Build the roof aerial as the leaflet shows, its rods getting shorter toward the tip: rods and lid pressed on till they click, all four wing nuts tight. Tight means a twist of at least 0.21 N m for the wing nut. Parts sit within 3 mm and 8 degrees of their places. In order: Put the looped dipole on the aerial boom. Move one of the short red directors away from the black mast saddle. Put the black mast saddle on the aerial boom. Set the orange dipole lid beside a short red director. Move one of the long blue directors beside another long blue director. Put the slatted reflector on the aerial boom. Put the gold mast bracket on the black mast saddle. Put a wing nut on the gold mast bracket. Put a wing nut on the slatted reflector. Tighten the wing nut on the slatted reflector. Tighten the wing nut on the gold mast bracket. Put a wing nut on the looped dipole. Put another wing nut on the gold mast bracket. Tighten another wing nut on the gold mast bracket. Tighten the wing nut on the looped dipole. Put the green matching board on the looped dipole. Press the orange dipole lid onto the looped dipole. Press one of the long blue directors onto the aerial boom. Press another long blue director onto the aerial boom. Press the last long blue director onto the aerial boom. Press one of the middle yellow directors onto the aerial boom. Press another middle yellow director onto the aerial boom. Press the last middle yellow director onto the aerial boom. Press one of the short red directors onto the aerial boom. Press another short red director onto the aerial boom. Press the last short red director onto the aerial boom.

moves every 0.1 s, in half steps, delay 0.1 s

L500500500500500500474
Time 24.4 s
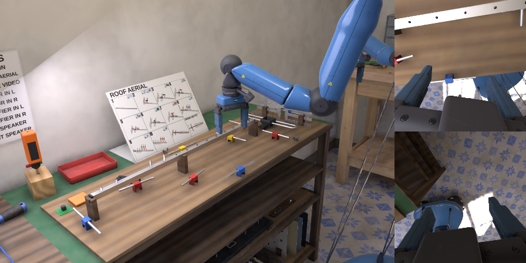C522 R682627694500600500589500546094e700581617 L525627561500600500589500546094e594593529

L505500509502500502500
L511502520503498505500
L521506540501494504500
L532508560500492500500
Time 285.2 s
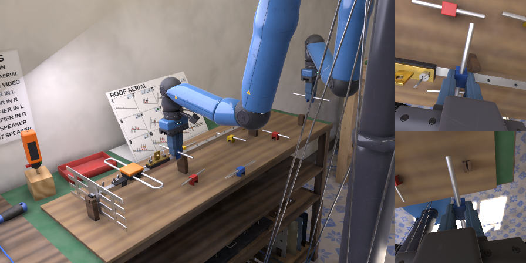C522 R616625637500600500571500570019e622588560 L475641544501600500569500572019e534586491

L500508500
L500510500
L500512500
L500512500500500500500
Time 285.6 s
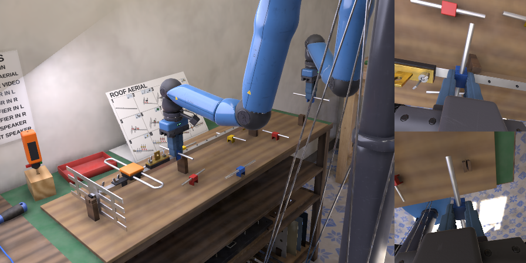C522 R617625636500600500571500570019e622588560 L475641544500600500569500572019e534586491

hold
hold
L498502502
hold
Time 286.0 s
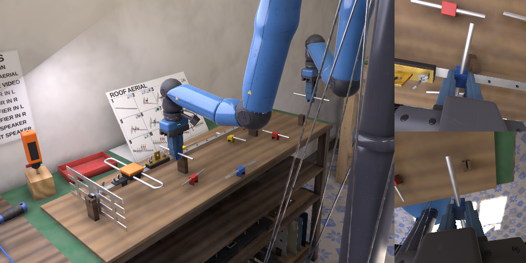C522 R617625636500600500571500570019e622588560 L475641544500600500569500572019e534586491

hold
hold
L500500500
hold
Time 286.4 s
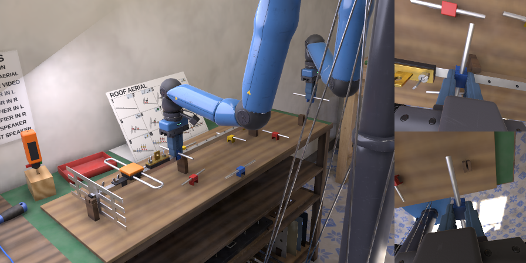C522 R617625636500600500571500570019e622588560 L474641544500600500569500572019e534586491

hold
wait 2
L500500500500500500515
L500500500500500500512
hold
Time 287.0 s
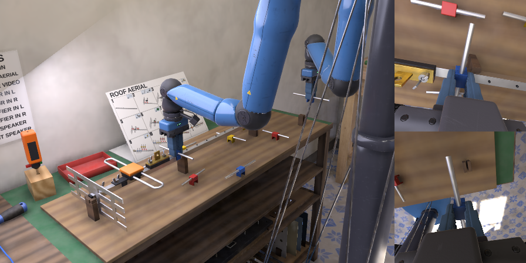C522 R616625637500600500571500570019e622588560 L475641544500600500569500572019e534586491

hold
hold
hold
R495498495 L500496500
R484500489 L500492500
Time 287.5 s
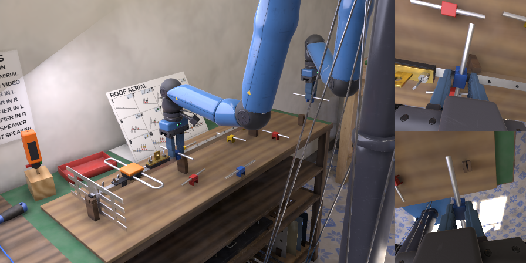C522 R616625637500600500571500570019e622588560 L474641544500600500569500572031e534586491

R465502478 L502472498
R443502466 L502446498
R425502453 L499424496502502502500
R409504442 L496410489505502507500
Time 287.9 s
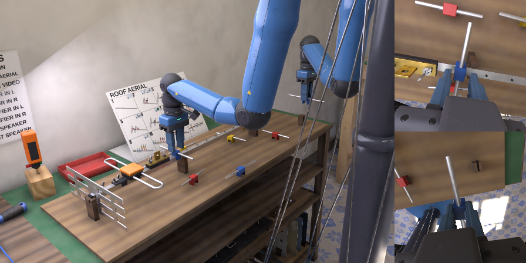C522 R609625632500600500571500570019e622588556 L475635544500600500569500572031e534586491

R399506436 L495418471507500509500
R396506433 L493438448507500509500
R394504433498498502500 L491466423505500509500
R394504433 L489496399
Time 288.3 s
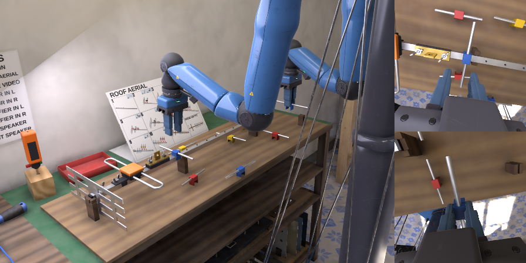C522 R587627618501600501571499570019e625587551 L473617537493600505570501572031e536586488

R394506433 L490514381496498499500
R394506433 L489522374492498497500
R392504433 L490524372493500495500
R392504435 L491526373493500493500
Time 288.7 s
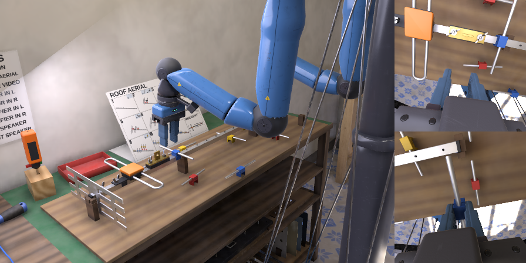C522 R564628604501600500571499571019e624588555 L471619513493600504569502572031e544588480

R393506435 L492524383493500493500
R393506435500498502500 L493520399495500493500
R392504435 L495516422497500495500
R392504433 L497510447497500495500
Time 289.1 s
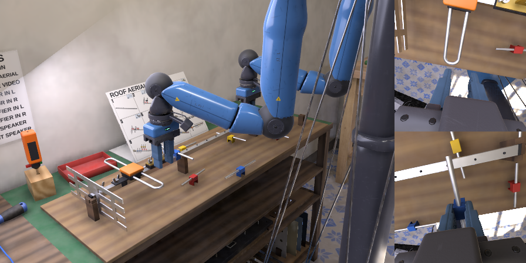C522 R541629589501600500570499571019e613587560 L470624488498600501569501572031e547588479

R392504433 L497506469
R392504435 L498502487
R393502435
R393502435
